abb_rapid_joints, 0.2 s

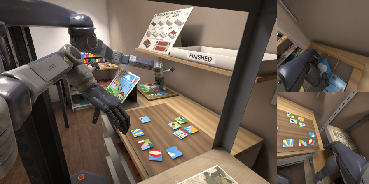R joints 32 77 -95 136 41 -103 98, 343 -80 174, 0 0 -100, 100 0 0, 96, tips 15 -12 123, 21 106 124, 4 106 125, -13 107 122, -28 104 102. L joints 77 67 -91 60 32 -66 96, 450 662 35, 17 1 -98, 10 -99 1, 28, tips 17 -18 107, 16 -78 108, 6 -45 64, -10 -42 58, -22 -41 52. Torso joints 623. Base. Camera 535 -444 458, -23 89 -39, 97 26 1
T_ROB_R: MoveAbsJ [31.7,77.3,-95.3,135.7,40.6,-102.7,98.0], vmax, fine, tool0;
T_ROB_R: g_MoveTo 96.0;
T_ROB_R: Set_thumb [15.0,-12.0,123.1];
T_ROB_R: Set_index [21.1,105.7,124.2];
T_ROB_R: Set_middle [3.9,106.3,125.3];
T_ROB_R: Set_ring [-12.5,106.7,121.6];
T_ROB_R: Set_little [-28.1,104.4,102.2];
T_ROB_L: MoveAbsJ [77.5,66.8,-90.9,59.6,32.1,-66.5,95.9], vmax, fine, tool0;
T_ROB_L: g_MoveTo 28.2;
T_ROB_L: Set_thumb [16.6,-18.0,106.8];
T_ROB_L: Set_index [16.3,-77.6,108.1];
T_ROB_L: Set_middle [6.3,-44.8,64.2];
T_ROB_L: Set_ring [-9.8,-42.2,57.6];
T_ROB_L: Set_little [-21.7,-40.9,52.3];
Set_torso [623.2];
Set_base [0.0,0.0,0.0];

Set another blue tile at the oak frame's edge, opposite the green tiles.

T_ROB_R: MoveAbsJ [31.8,77.2,-95.5,135.7,40.4,-102.6,98.0], vmax, fine, tool0;
T_ROB_L: MoveAbsJ [68.9,67.9,-87.0,45.7,32.5,-71.7,104.2], vmax, fine, tool0;
T_ROB_L: g_MoveTo 12.6;
T_ROB_L: Set_thumb [16.2,-21.9,105.2];
T_ROB_L: Set_index [16.3,-72.5,106.2];
T_ROB_L: Set_middle [6.3,-44.8,64.1];
T_ROB_L: Set_ring [-10.1,-41.6,58.2];
T_ROB_L: Set_little [-21.2,-40.4,52.4];
Set_torso [624.1];
Set_base [0.0,-0.2,0.0];
